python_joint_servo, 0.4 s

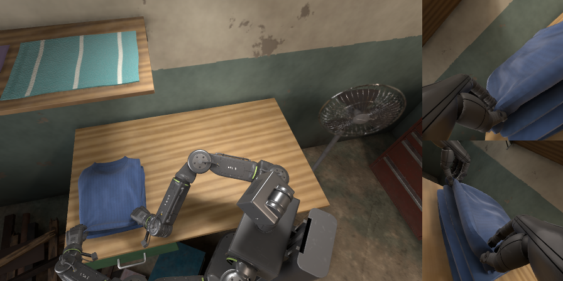R joints 104 -12 -117 85 51 -81 118, 548 130 86, 34 -5 -94, 93 -15 34, 2, tips 15 31 105, 17 48 107, 1 42 107, -11 39 102, -23 40 92. L joints 93 35 -127 39 13 47 87, 718 268 85, 30 -34 -89, -58 67 -46, 1, tips 19 -30 104, 17 -45 106, 7 -42 106, -11 -38 102, -23 -40 92. Torso joints 648. Base. Camera 119 321 1202, 23 -53 -82, -90 -43 2
right.servo_j([1.819, -0.206, -2.046, 1.480, 0.894, -1.414, 2.052])
right.gripper.move(0.002)
right.move_thumb(0.015, 0.031, 0.105)
right.move_index(0.017, 0.048, 0.107)
right.move_middle(0.001, 0.042, 0.107)
right.move_ring(-0.011, 0.039, 0.102)
right.move_little(-0.023, 0.040, 0.092)
left.servo_j([1.618, 0.605, -2.215, 0.674, 0.222, 0.822, 1.513])
left.gripper.move(0.001)
left.move_thumb(0.019, -0.030, 0.104)
left.move_index(0.017, -0.045, 0.106)
left.move_middle(0.007, -0.042, 0.106)
left.move_ring(-0.011, -0.038, 0.102)
left.move_little(-0.023, -0.040, 0.092)
torso.move(0.648)
base.move(0.000, 0.000, 0.000)

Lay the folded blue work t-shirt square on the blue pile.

right.servo_j([1.782, -0.209, -2.021, 1.460, 0.888, -1.412, 2.024])
right.gripper.move(0.000)
right.move_thumb(0.017, 0.063, 0.088)
right.move_index(0.017, 0.027, 0.097)
right.move_middle(0.005, 0.029, 0.100)
right.move_ring(-0.010, 0.039, 0.102)
left.servo_j([1.606, 0.607, -2.218, 0.659, 0.208, 0.843, 1.510])
left.gripper.move(0.000)
left.move_thumb(0.017, -0.061, 0.088)
left.move_index(0.016, -0.028, 0.097)
left.move_middle(0.004, -0.031, 0.100)
left.move_ring(-0.010, -0.039, 0.102)
